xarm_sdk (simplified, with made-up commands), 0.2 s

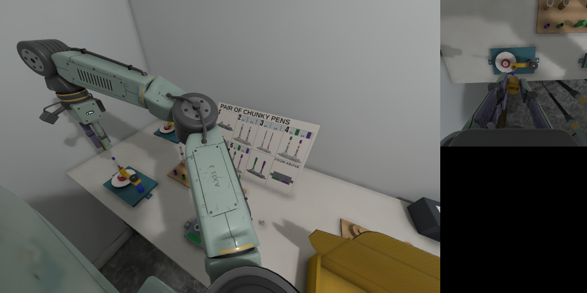R 382 567 1040, -1 0 -100, -6 -100 0, 23. Base. Camera 231 41 1345, 67 37 -64, 48 -88 0
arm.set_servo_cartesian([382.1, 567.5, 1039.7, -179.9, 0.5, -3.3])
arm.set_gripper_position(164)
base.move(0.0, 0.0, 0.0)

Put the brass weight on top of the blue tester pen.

arm.set_servo_cartesian([382.1, 567.5, 1030.7, -179.6, 0.1, -3.3])
arm.set_gripper_position(105)
